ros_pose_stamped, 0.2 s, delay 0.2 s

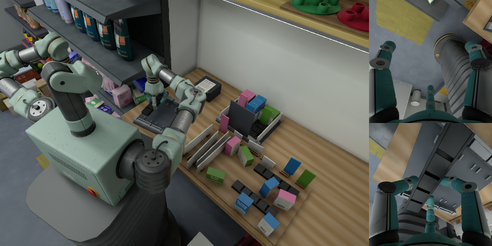R 493 111 80, -1 -1 -100, -2 -100 1, 49, tips 0 -37 146, 27 15 146, -27 16 145. L 273 401 204, 0 0 -100, 68 -74 0, 142, tips 0 82 147, 71 -41 147, -71 -41 147. Base. Camera -200 -450 929, 57 32 -75, 50 -87 1
right_pose: {position: {x: 0.4934, y: 0.1106, z: 0.0801}, orientation: {x: 1.000, y: -0.009, z: -0.003, w: 0.003}}
right_gripper: {position: 0.0493}
right_thumb: {thumb_x: 0.0000, thumb_y: -0.0366, thumb_z: 0.1464}
right_index: {index_x: 0.0268, index_y: 0.0145, index_z: 0.1458}
right_middle: {middle_x: -0.0268, middle_y: 0.0156, middle_z: 0.1454}
left_pose: {position: {x: 0.2725, y: 0.4014, z: 0.2045}, orientation: {x: 0.932, y: 0.363, z: 0.000, w: 0.001}}
left_gripper: {position: 0.1421}
left_thumb: {thumb_x: 0.0000, thumb_y: 0.0819, thumb_z: 0.1466}
left_index: {index_x: 0.0711, index_y: -0.0411, index_z: 0.1465}
left_middle: {middle_x: -0.0711, middle_y: -0.0411, middle_z: 0.1465}
base: {forward: 0.0000, left: 0.0000, turn_left: 0.000}

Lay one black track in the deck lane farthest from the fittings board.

right_pose: {position: {x: 0.4940, y: 0.1108, z: 0.0512}, orientation: {x: 1.000, y: -0.009, z: -0.001, w: 0.001}}
right_gripper: {position: 0.0339}
right_thumb: {thumb_x: 0.0000, thumb_y: -0.0238, thumb_z: 0.1431}
right_index: {index_x: 0.0252, index_y: 0.0069, index_z: 0.1443}
right_middle: {middle_x: -0.0238, middle_y: 0.0066, middle_z: 0.1434}
left_pose: {position: {x: 0.2725, y: 0.4007, z: 0.2047}, orientation: {x: 0.932, y: 0.363, z: 0.000, w: 0.000}}
left_thumb: {thumb_x: 0.0000, thumb_y: 0.0820, thumb_z: 0.1466}
base: {forward: 0.0001, left: 0.0000, turn_left: 0.000}
